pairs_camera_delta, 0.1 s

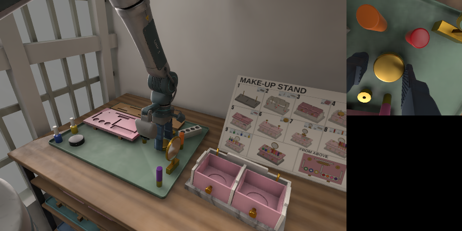R -53 114 722, -8 90 42, -46 34 -82, 64. Base. Camera 483, 4 -87 -49

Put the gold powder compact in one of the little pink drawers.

position x=+0 y=+0 z=+0 grip=-40 | base forward=+0 left=+0 turn_left=+0.0
